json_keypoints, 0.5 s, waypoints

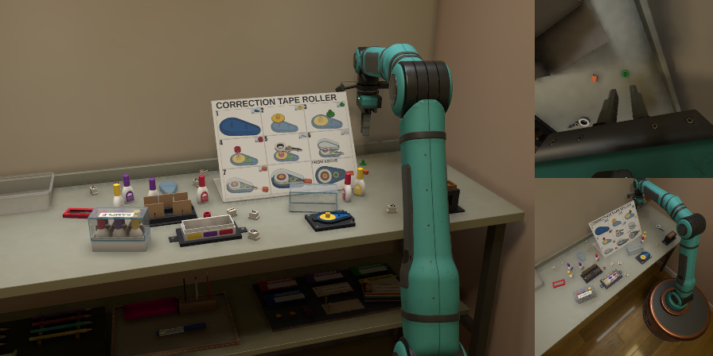R 725 -447 117, 0 1 -100, 82 -57 -1, 22. Camera -516 823 661, 76 -54 -37, -58 -81 -1
{"arm": {"points": [725.7, -447.8, 236.6, 708.0, -435.2, 116.7, 742.3, -459.1, 116.4]}}

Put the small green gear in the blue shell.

{"arm": {"points": [726.1, -448.7, 141.1, 708.6, -436.3, 21.2, 742.9, -460.2, 21.0]}}
